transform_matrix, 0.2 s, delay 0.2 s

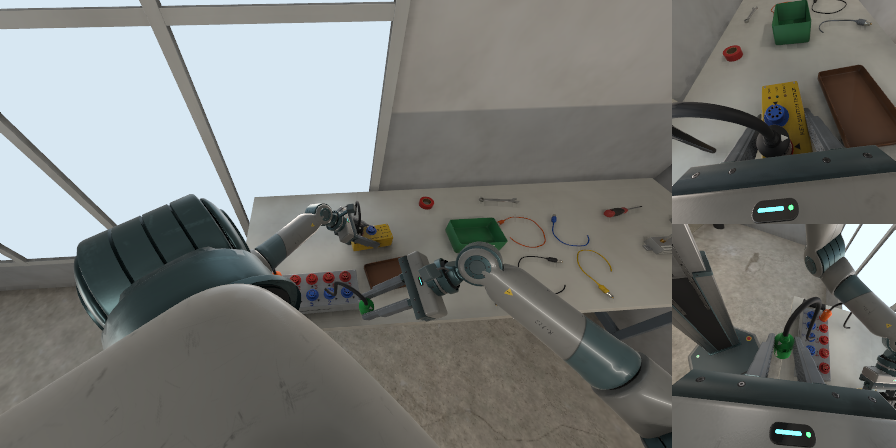R 313 190 245, -57 45 -69, 54 83 9, 34. L 594 414 41, 66 -38 -65, -50 -87 0, 70. Camera 106 61 832, 41 48 -77, 76 -66 0
right matrix: -0.611 0.545 -0.575 0.313 0.323 0.834 0.447 0.190 0.723 0.087 -0.686 0.245; gripper: 0.034
left matrix: 0.561 -0.497 0.662 0.594 -0.322 -0.868 -0.379 0.414 0.763 -0.001 -0.647 0.041; gripper: 0.070

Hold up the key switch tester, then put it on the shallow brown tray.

right matrix: -0.611 0.545 -0.575 0.313 0.323 0.834 0.448 0.190 0.723 0.088 -0.685 0.246; gripper: 0.000
left matrix: 0.504 -0.585 0.635 0.570 -0.384 -0.811 -0.442 0.394 0.774 -0.021 -0.633 0.110; gripper: 0.059
